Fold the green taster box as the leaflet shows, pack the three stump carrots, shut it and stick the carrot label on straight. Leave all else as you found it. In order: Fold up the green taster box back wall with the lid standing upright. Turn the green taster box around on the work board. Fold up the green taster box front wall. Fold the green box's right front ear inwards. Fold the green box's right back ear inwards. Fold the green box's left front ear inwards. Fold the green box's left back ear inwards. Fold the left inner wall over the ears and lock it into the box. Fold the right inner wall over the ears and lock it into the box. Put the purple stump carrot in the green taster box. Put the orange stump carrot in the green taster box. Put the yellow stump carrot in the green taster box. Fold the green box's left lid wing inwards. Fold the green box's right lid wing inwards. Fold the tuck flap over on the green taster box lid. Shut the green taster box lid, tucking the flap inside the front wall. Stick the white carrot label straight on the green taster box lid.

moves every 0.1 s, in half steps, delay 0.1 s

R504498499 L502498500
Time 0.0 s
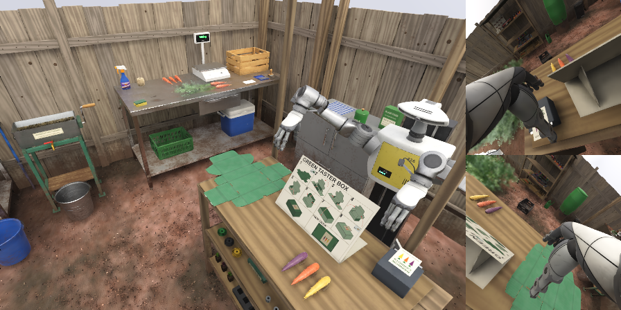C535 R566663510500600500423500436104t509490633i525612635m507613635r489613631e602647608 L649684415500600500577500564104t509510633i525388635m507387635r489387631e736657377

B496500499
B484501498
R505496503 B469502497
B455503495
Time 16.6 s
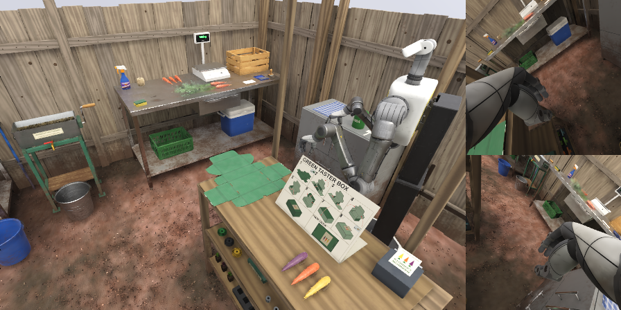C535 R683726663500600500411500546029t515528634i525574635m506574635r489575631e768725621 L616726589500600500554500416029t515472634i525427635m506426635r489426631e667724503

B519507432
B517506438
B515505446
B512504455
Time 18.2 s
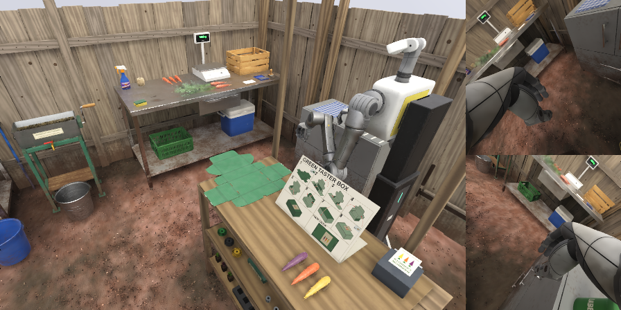C535 R706725678500600501428499569029t515528634i525574635m506574635r489575631e775725612 L620725626500600500528500404029t515472634i525427635m506426635r489426631e642724533

B539498504
B548498506
B554499507
B559499507
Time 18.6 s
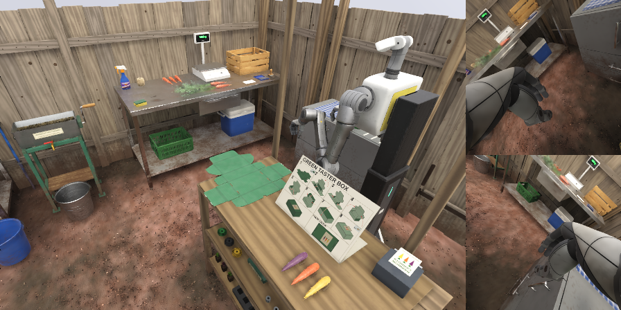C535 R695726693500600500427500568029t515528634i525574635m506574635r489575631e767725626 L610726640500600500529500404029t515472634i525427635m506426635r489426631e635724545

B561498507
B560498507
B557498507
B551499506
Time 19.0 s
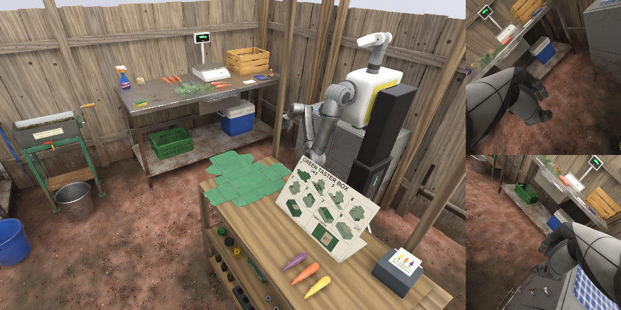C535 R679726715500600500426500567029t515528634i525574635m506574635r489575631e753725649 L596726661500600500531500405029t515472634i525427635m506426635r489426631e623724565

B543499505
B532499504
B521499503
B510500501
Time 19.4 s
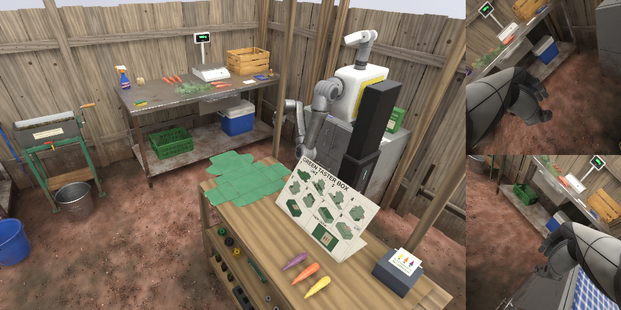C535 R669726729500600500425500566029t515528634i525574635m506574635r489575631e743725666 L586726674500600500532500405029t515472634i525427635m506426635r489426631e614724580

B506500500
B510500500
B519500500
B528500500
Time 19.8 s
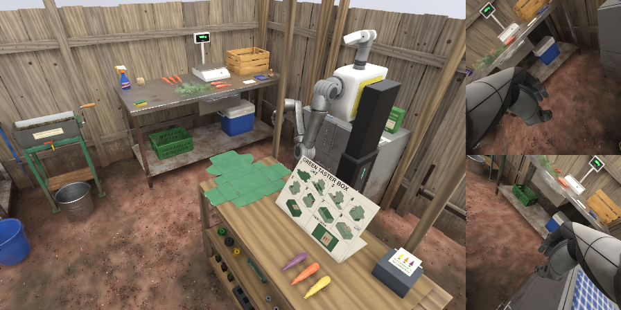C535 R668725731500600501425499566029t515528634i525574635m506574635r489575631e740725670 L585725675500600500532501405029t515472634i525427635m506426635r489426631e611724583

B536500500
B543500500
B549500500
B554500500
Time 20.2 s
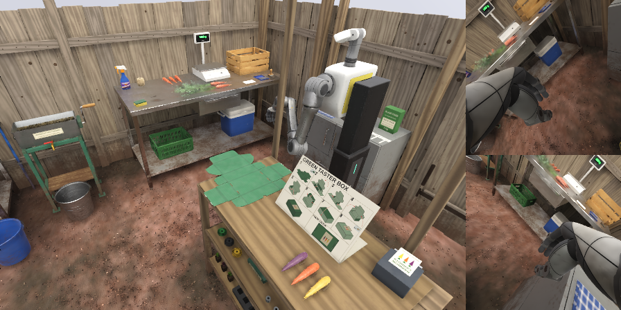C535 R658726746500600500425500566029t515528634i525574635m506574635r489575631e732725682 L575726690500600500532500405029t515472634i525427635m506426635r489426631e603724595

B559500499
B562500499
B564500500
B566500500
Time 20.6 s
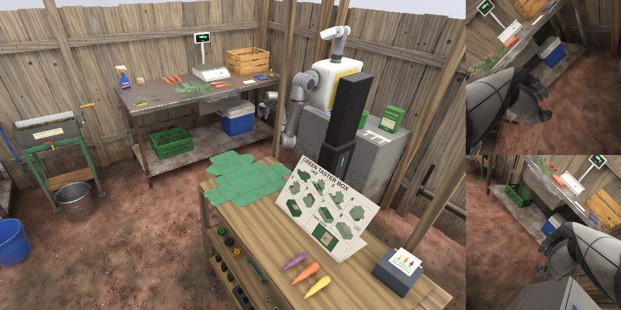C535 R644726767500600500425500566029t515528634i525574635m506574635r489575631e719725702 L561726711500600500532500405029t515472634i525427635m506426635r489426631e589724616

B566500500
B565500500
B563500500
B559500499
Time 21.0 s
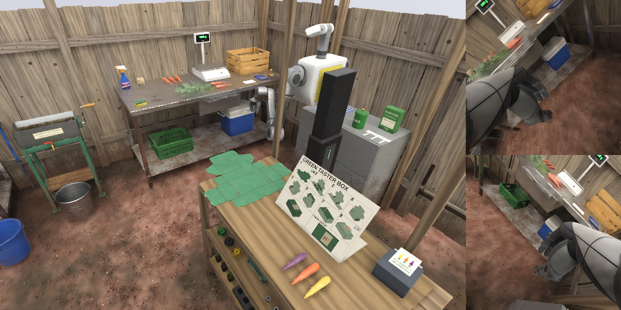C535 R628726790500600500425500566029t515528634i525574635m506574635r489575631e703725725 L545726734500600500532500405029t515472634i525427635m506426635r489426631e574724639

B555500500
B549500500
B543500500
B536500500
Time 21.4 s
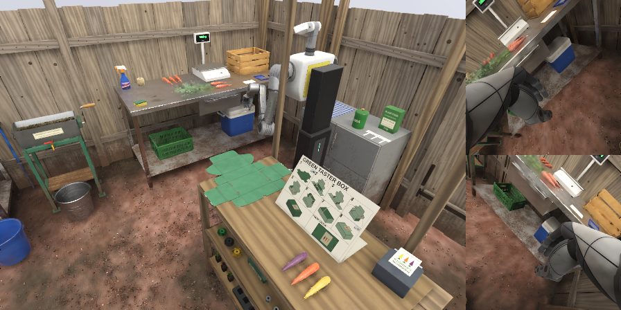C535 R616726809500600500425500566029t515528634i525574635m506574635r489575631e690725745 L533726753500600500532500405029t515472634i525427635m506426635r489426631e561724658

B529500500
B522500500
B513500500
B505500501
